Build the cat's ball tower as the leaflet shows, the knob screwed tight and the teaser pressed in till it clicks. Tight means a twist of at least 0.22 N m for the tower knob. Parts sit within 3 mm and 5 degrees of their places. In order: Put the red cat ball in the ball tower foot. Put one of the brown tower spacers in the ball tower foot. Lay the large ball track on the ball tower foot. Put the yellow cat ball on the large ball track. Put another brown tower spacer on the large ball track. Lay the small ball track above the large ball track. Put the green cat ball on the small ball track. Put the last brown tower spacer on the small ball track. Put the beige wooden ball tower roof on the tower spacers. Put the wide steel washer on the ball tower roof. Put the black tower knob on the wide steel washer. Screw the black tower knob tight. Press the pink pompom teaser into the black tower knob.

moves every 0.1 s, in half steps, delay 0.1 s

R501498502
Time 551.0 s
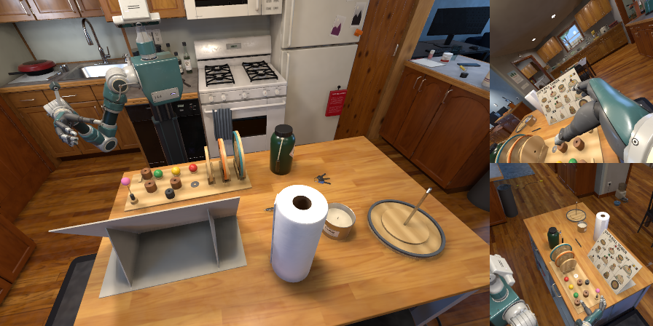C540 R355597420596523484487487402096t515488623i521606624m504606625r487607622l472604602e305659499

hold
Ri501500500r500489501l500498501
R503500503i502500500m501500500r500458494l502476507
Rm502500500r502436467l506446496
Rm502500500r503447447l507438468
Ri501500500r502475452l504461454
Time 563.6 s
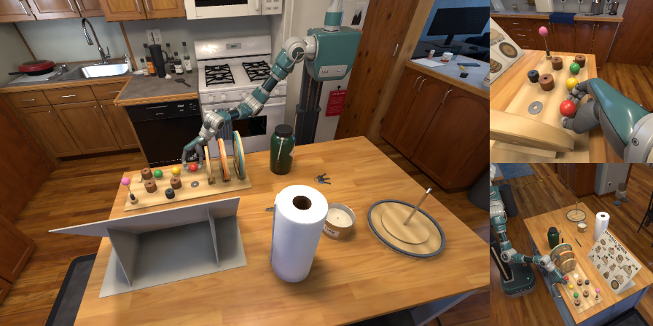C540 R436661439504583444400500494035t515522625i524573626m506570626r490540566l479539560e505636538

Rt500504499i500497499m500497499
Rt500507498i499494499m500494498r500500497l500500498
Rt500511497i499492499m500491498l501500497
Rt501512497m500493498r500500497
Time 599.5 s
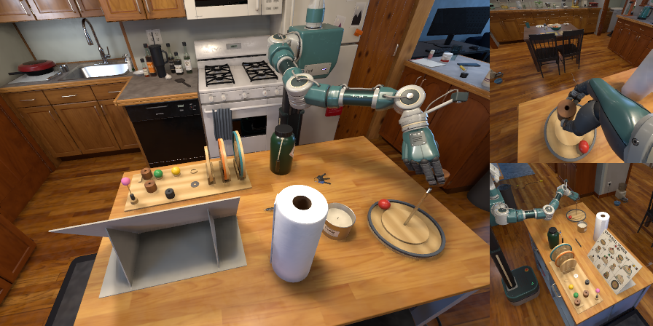C540 R626610364548584475454500411034t514517624i523567625m506565626r490543556l478542551e546580448

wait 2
R495498495500500506500
R489496489501500510500
R487496483501500512500
R487498485501500512500
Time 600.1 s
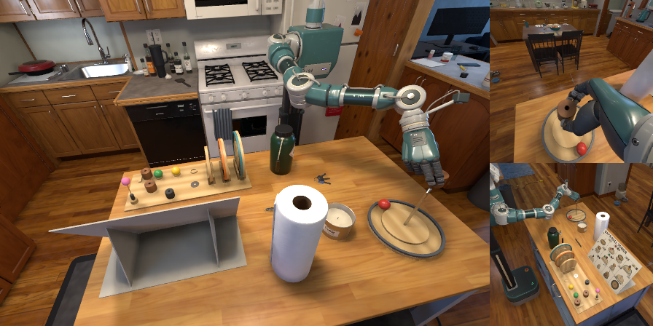C540 R624610363545586475454498411034t514517624i523567625m506565626r490543556l478542551e547579448

R493498491500500508500
hold
hold
hold
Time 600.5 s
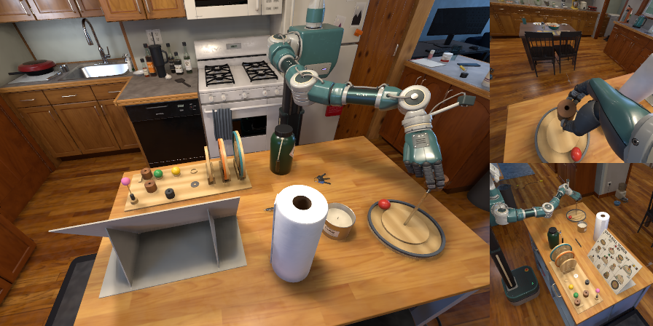C540 R622610360540588475454496411034t514517624i523567625m506565626r490543556l478542551e549577448

hold
R499500504
Rt503524495i498488496m500489496
hold
R501498504
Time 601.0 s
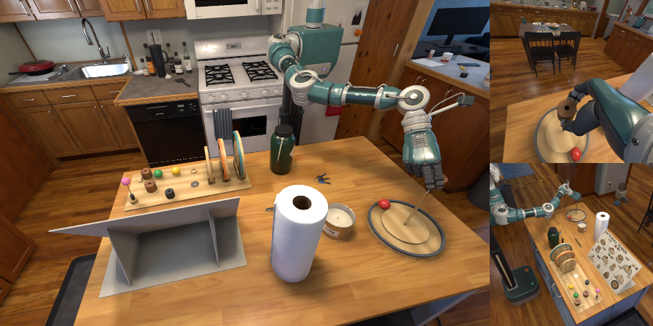C540 R622610360540588475454496411034t514517624i523567625m506565626r490543556l478542551e549578448

hold
hold
R503504503501500504500
R503510503504500505500
R505516503
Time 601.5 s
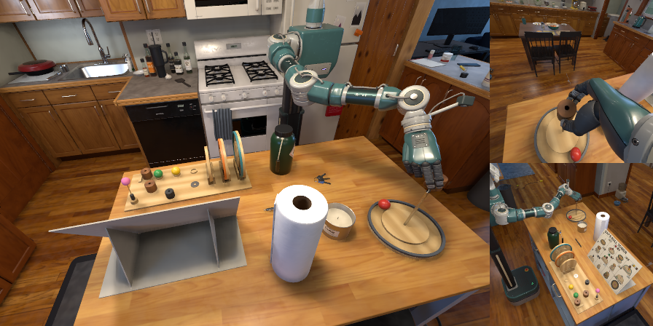C540 R622610360540588475454496411034t515517624i523567625m506565626r490543556l478542551e549577448

R503518503501500502500
R501524504
R501530504
R501546504e507514504
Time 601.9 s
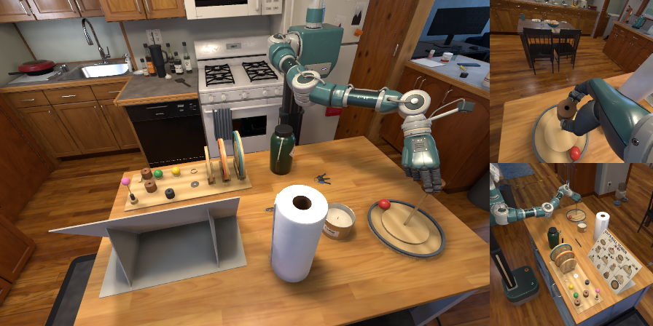C540 R622614360538590477454496411034t515517624i523567625m506565626r490543556l478542551e551579449

R501560504
R501572504
R501574504
R502576506
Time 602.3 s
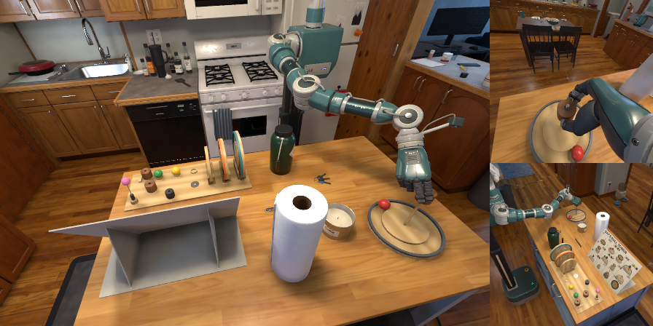C540 R622626360538590477454496411034t515517624i523567625m506565626r490543556l478542551e552583450

R502576506
R502576506
R502574506e533516514
R502568506e537510513
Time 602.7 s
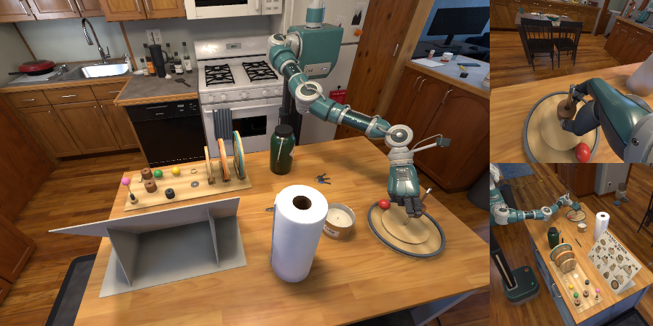C540 R622644360538590477454496411034t515517624i523567625m506565626r490543556l478542551e557591454

R501558504
R502542506
R502524506
R502508506
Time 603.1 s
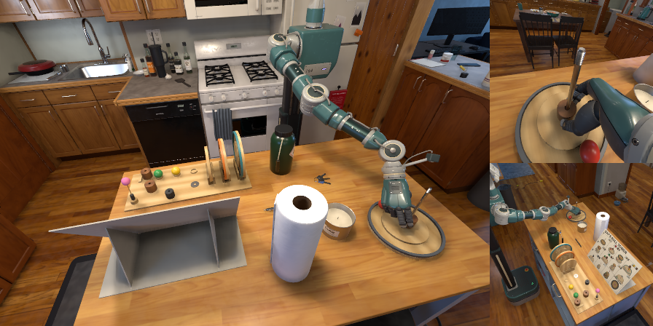C540 R622654360538589477454496411034t515517624i523567625m506565626r490543556l478542551e561593456

hold
Rt501523495i499488497
hold
Rt501518497i499491498m500492497
R502502506t500506499i499497499m500497499
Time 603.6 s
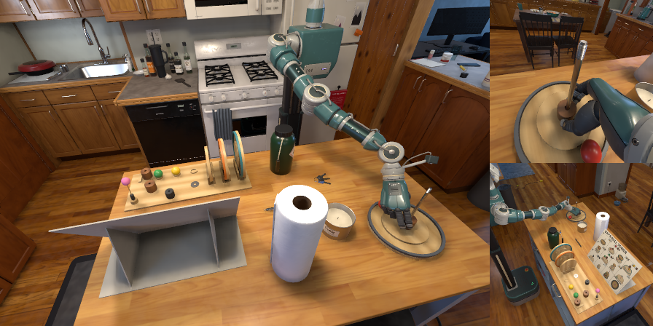C540 R622655360538589476454496411034t515517624i523567625m506565626r490543556l478542551e562593456

R502502506502502499500t500499500i499500500m500501500
Rt500499500i500501500m500501500
R502500506500500500500t500498500i500502500m500502500
R500494506t500498500i500502500m500502500
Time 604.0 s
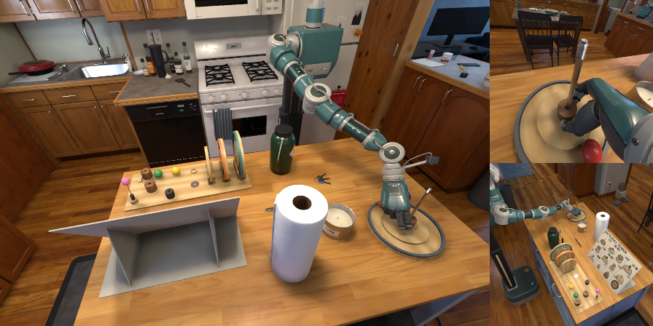C540 R622655360538589477453497412038t515515624i523569625m507567626r490543556l478542551e563593457

R496488507t500495500i500507500m500507500r500499501l500499501
R492476508t500494500i500510500m500515499r500499502
R486464510501498502500t500497500i501509500m500512499r500498506l501498505
R483446513505494505500t500501500m500507499r500499504l501499504
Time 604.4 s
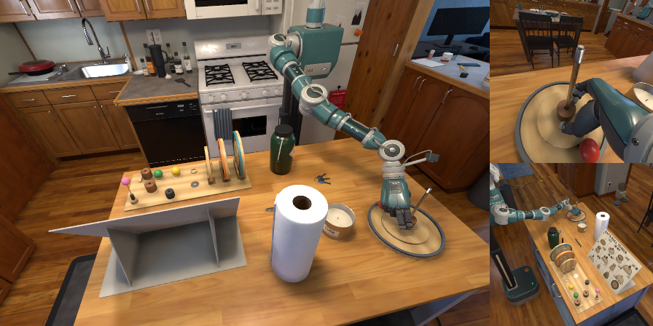C540 R621651361538590477454496411055t514510624i523579625m507580626r490542558l478540552e557593454

R482432516512488505500t500503500m500501500r500498507l501498504
R480418516521480509500m500499500l501499505
R474414520529474515500r500499505
R468408526536466519500r500500502
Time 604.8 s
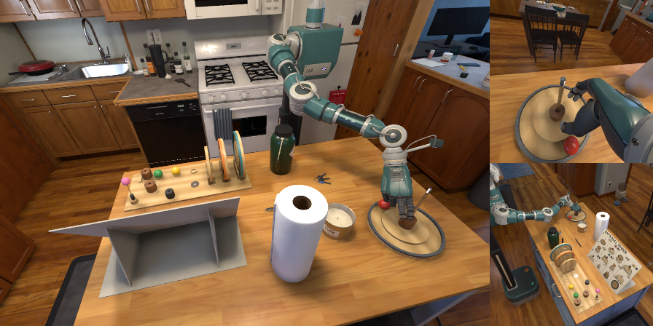C540 R617639364535593490462504407053t515513624i524580625m507581625r490540564l479538558e549588451

R459410532541460520500
R446416538540456518500e484438488
R436428545537452514500e474450489
R427440550531448508500e450466491
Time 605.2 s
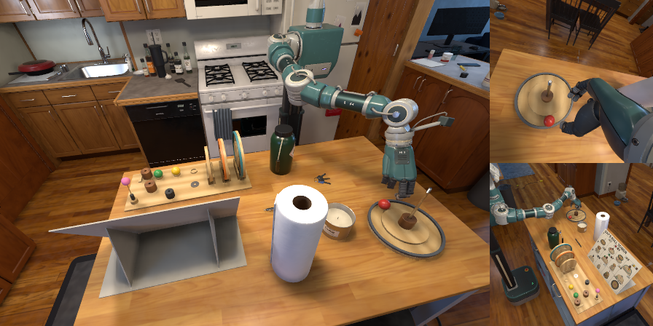C540 R605621373518595527490529405053t515513624i524580625m507580625r490540566l479539559e542574447

R421448551525444499500
R417456552516442491500
R416464555512440484500
R412470558510440483500
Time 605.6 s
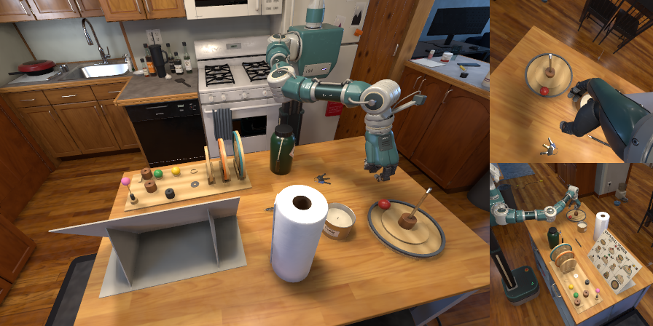C540 R591613382508590543523540411053t515513624i524580625m507580625r490540566l479539559e529573446

R410472558507438481500
R410474558505440480500
R407478559500440479500
R403478561494444479500
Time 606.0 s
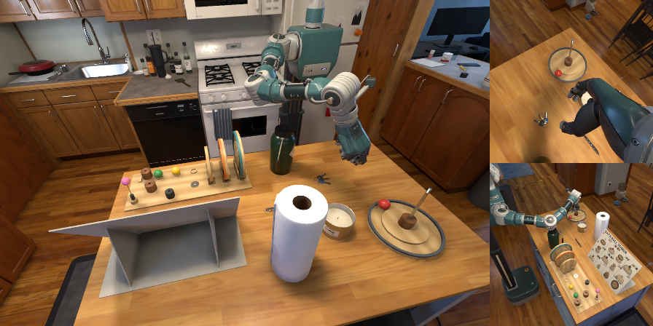C540 R572607394500587549562538431053t515513624i524580625m507580625r490540566l479539559e510576450

R401478563488446479500
R399476564483448478500e406512551
R398476564481452476500e406506558
R396476560481456476500e412502562
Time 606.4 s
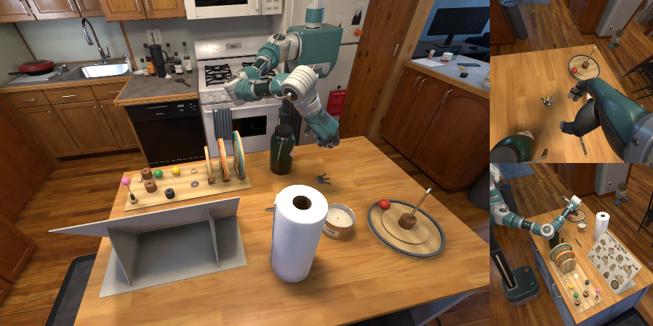C540 R551603406497592539588521458053t515513624i524580625m507580625r490540566l479539559e491580459

R398474558481458478500
R397470554482460480500
R396468550482462482500
R394470544482466482500
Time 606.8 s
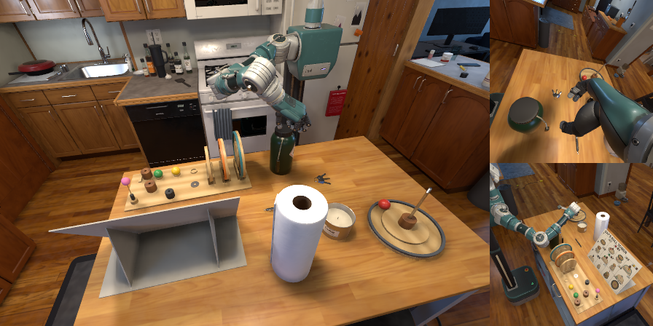C540 R530598416502596526599503484053t515513624i524580625m507580625r490540566l479539559e474580472

R392474543485468483500
R391484541487472485500
R392496543488474487500
R400514543489478491500
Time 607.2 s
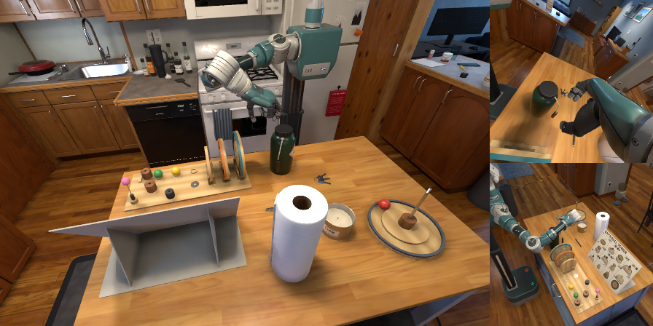C540 R508593424509598517599490506053t515513624i524580625m507580625r490540566l479539559e463577484

R412530541492480492500
R433546535494484493500
R453556526495488495500
R474556518497492497500
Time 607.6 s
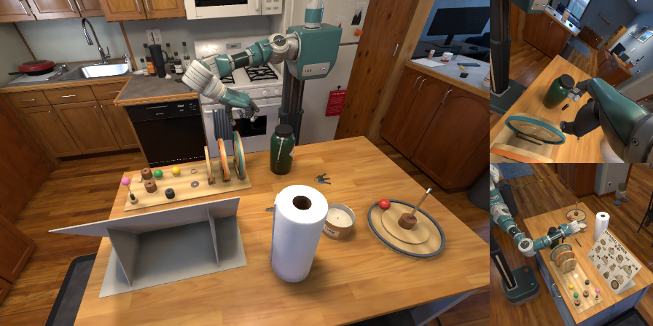C540 R491601431513598512597485519053t515513624i524580625m507580625r490540566l479539559e456573495

R489546511
R498526507
hold
R503500503
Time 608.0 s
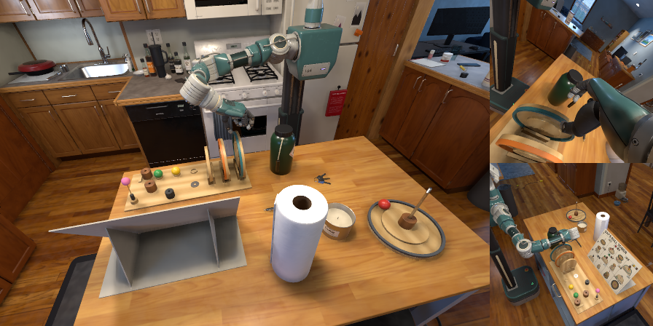C540 R488609433514598511596484522053t515513624i524580625m507580625r490540566l479539559e455573499

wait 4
R502498501
hold
hold
R503498503
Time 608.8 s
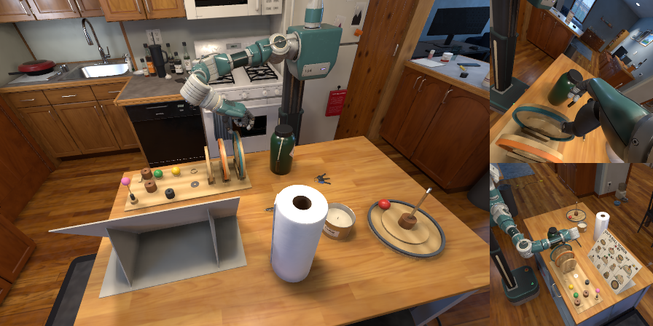C540 R489609433514598511596484522053t515513624i524580625m507580625r490540566l479539559e455573499

hold
R501506504t500505500i500495500m500495500
R497520505
R495536505t500505500i500495500m500495500e498496507
R494546508498502501500t500504500i500495500m500495500
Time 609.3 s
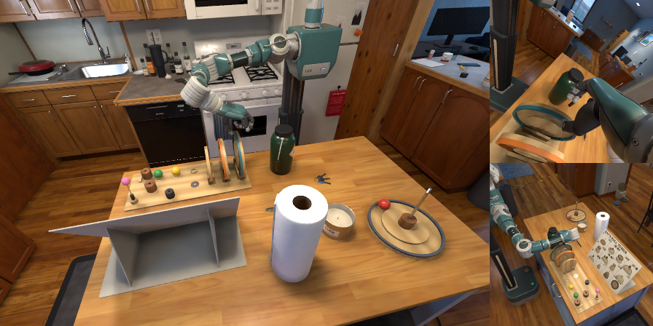C540 R488612433514598511596484522045t515517624i524576625m507576625r490540566l479539559e455573499

R494546508t500504500i500495500m500495500
R496542507t500504500i500495500m500495500
R499532504t500504500i500495500m500495500
R501526504t500504500i500495500m500495500
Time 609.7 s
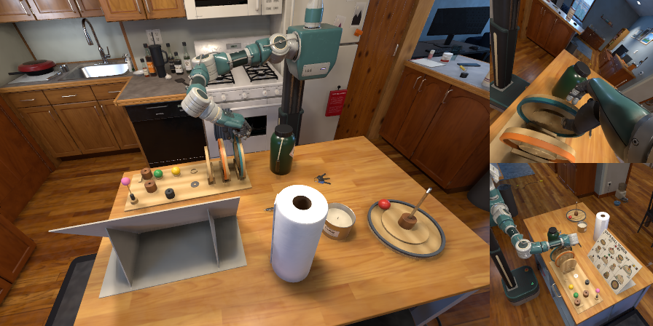C540 R487621434514599510597484521035t515521624i524570625m507570625r490540566l479539559e454572501

R501516504t500504500i500495500m500495500
Rt500505500i500495500m500495500
Rt500505500i500495500m500495500
Rt500505500i500495500m500495500
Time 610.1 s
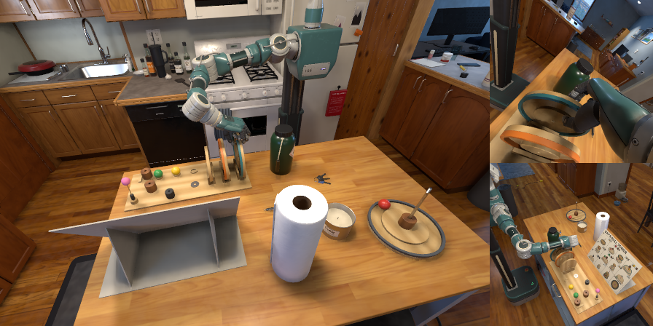C540 R487624434514599510597484521024t515526625i524564626m507564625r490540566l479539559e454573501

Rt500505500i500494500m500495500
Rt500505500i500494500m500495500
Rt500505500i500494500m500495500
Rt500505500i500494500m500495500
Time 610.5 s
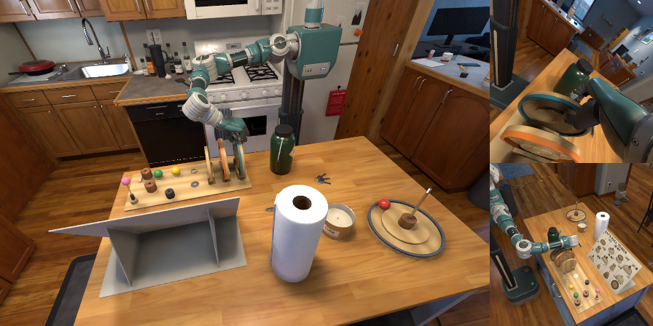C540 R487624434514599510597484521012t515532625i524558626m507558625r490540566l479539559e454573501

Rt500505500i500494500m500495500
Rt500502499i500498499m500499499
R501500504t501513496i498493497m499495497r500500499l500501499
Rt503525490i496488494m499490494r500500497l500500498
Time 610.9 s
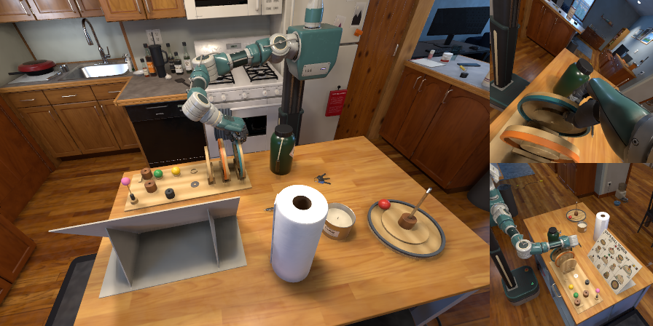C540 R487624434514599510597484521008t515533625i525555626m507555626r490540566l479539559e454573501

Rt504533484i496484492m498485492l501500497
Rt504532485i496483492r500500497l501500497
Rm500485492r500500497
Rr500500497l500500497
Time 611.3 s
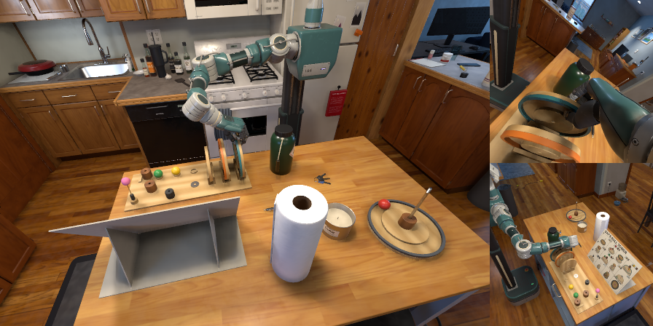C540 R486624434514599510597484521004t515536624i524554625m501554625r490540562l479539556e454573501

Rm504485492r500500497l500500498
hold
Rt503530486i496482492r500501497l500501498
R503490503m496486492
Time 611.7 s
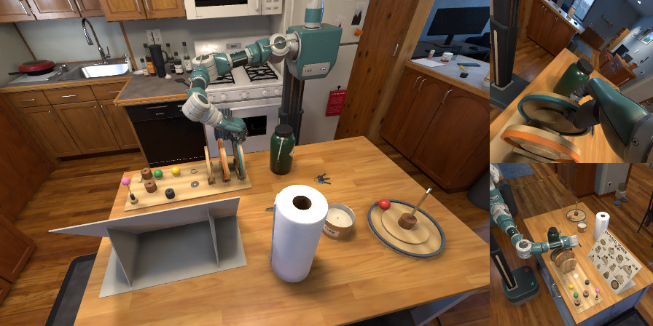C540 R486624434514599510597484521004t515536624i523554625m510555625r490540559l479539554e454573501

R503478503
R503460503
R503448503t505532485i501485493m496487493r499501499l500501499
R506438500498498501500
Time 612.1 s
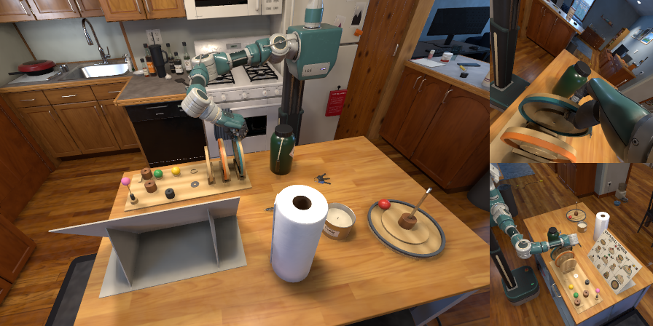C540 R486619434514599510597485521004t513534624i519553625m509554625r490541557l479540552e454572501

R513432494495496504500
R525430487491494507500i496485493m496486492r500501499l500501499
R539430477488492510500i495488495m495484491
R555434466485488513500
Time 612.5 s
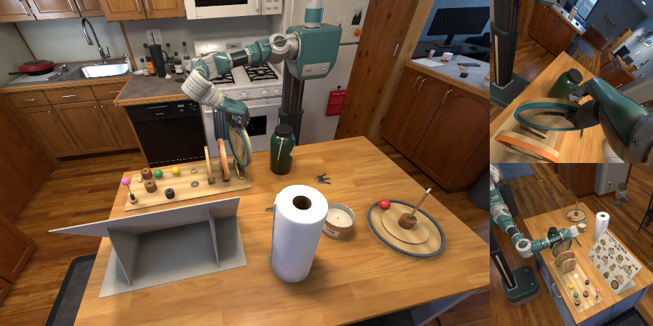C540 R490606431510599506596488524004t512535624i525552625m510555625r490542556l478541551e454571499

R569440456480486518500t508532485r500501499
R581448448478484519500
R589456448476484519500t509532485i497486493m495483490
R594466449474482520500e550492428
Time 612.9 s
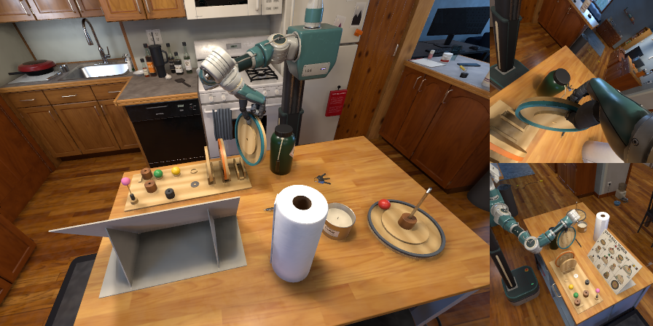C540 R503594421499600494594504535004t513535624i524553625m510555625r490543556l478542551e462576486

R596474450472482520500e550482434
R597478454472482520500i494488495e553482437
R600484457473482522500e558488440
R599488460473482522500e556480447
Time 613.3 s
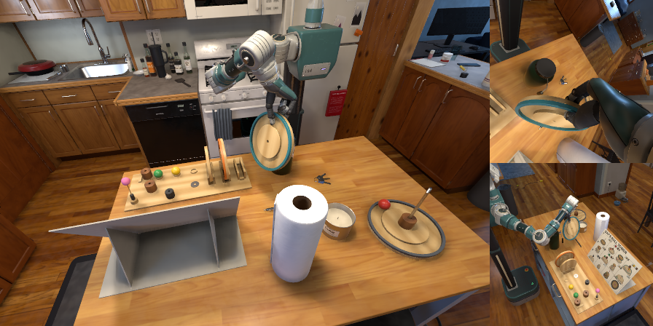C540 R522589409486596475586524544004t515535624i526553625m507555625r490543556l478542551e473574472

R600490464471480521500t507532485i495484493m498484491e557480451
R597490469471480521500e558482455
R596492471471482523500e564484455
R596492473473482522500t505531485i498481491m500487493
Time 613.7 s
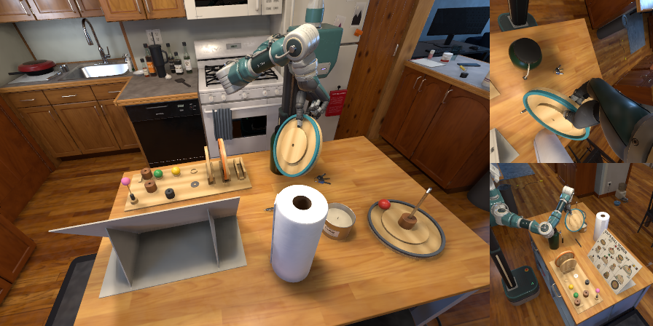C540 R542587400476586454575546548004t517535624i521556626m505553624r490543556l478542551e485570461

R597492475472480520500
R597492477472480520500t502531486i499480491m501489494
R596490479471480523500t500529486i501478490m502491494
R597492481471482523500t496527487i500476489m501492495
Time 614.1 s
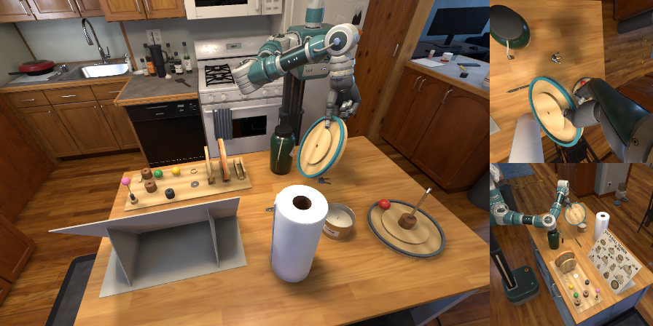C540 R561585394472571436559566547001t523538623i522557627m505550624r490543556l478542551e499567453

R597494481472482520500t493529486i494480491m499490494
R597498483472480520500t493530486i493482492
R600502485473480522500
R600508485471480523500
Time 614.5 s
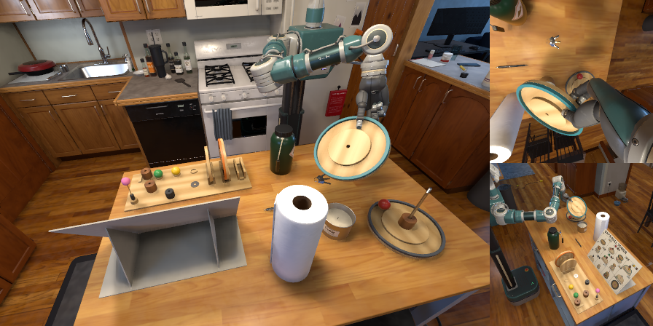C540 R581584389472553420542582539003t521537624i524556626m503552624r490543556l478542551e515564447

R602514486471480523500t495528486i498478490m502489494
R600524486473480522500t494528487i499477490
R601536488473482522500
R596548488472482520500t493528487e582508504
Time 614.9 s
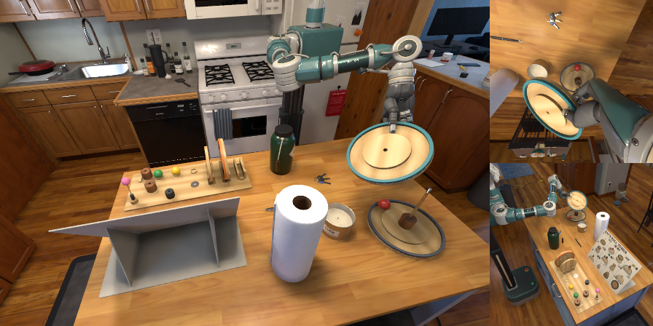C540 R601587384477533408524593527003t520537624i522557626m505553624r490543556l478542551e533563446

R593558491472482520500t492529486i496480491
R581562492476482519500i496482492e574538512
R569570495480484516500
R551570498483488513500t498530486i493486494m500485492
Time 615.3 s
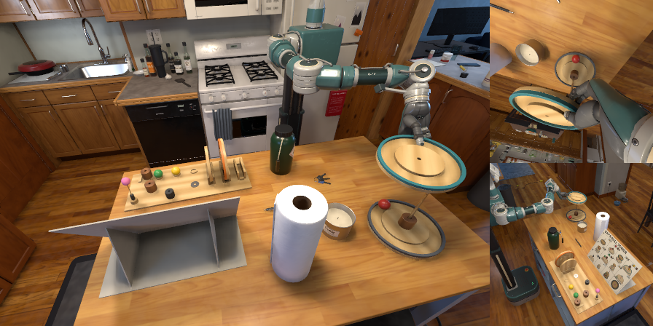C540 R621600381486512402506599511004t511536624i527553625m505556626r490543556l478542551e552569448

R535566500486492510500
R519558501491494507500t503529487m499483491
R507548502495496504500
R501532502t507527488i495486494
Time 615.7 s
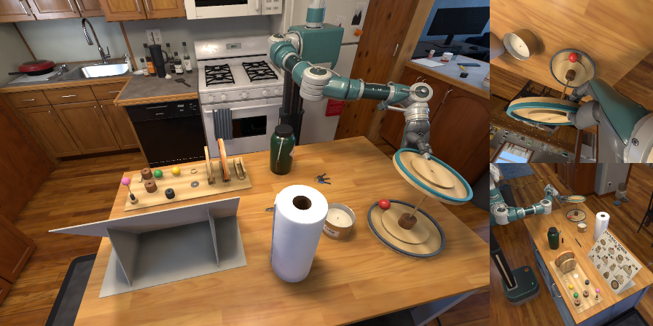C540 R627610380490505401501600505003t508537623i525552625m510557626r490543556l478542551e557575450

hold
Rt509528488m495482490
Ri496485493
R499498504498500501500
